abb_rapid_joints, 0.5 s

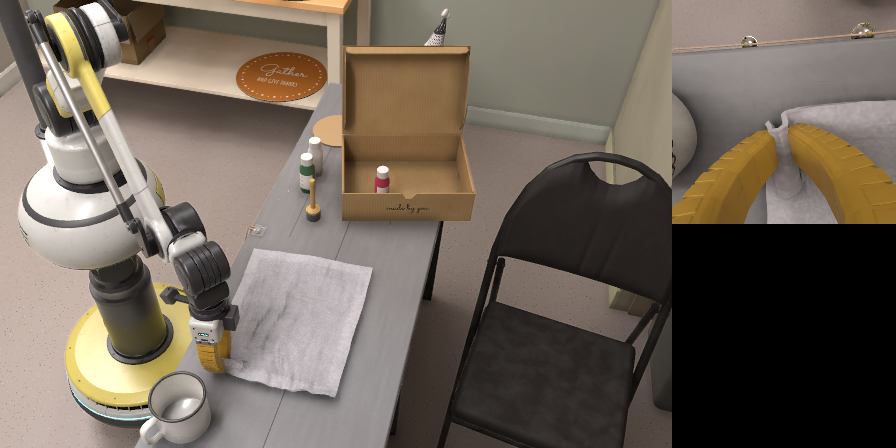R joints 82 45 140 -2 88 136, 103 -592 6, -3 -4 -100, 61 79 -5, 4. Torso joints 101. Camera -33 -1304 1054, 34 63 -70, 88 -48 0
MoveAbsJ [82.1,45.4,140.4,-2.2,87.8,135.5], vmax, fine, tool0;
g_MoveTo 3.8;
Set_torso [101.4];

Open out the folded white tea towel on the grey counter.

MoveAbsJ [81.4,45.2,141.6,-2.2,87.8,136.2], vmax, fine, tool0;
g_MoveTo 2.7;
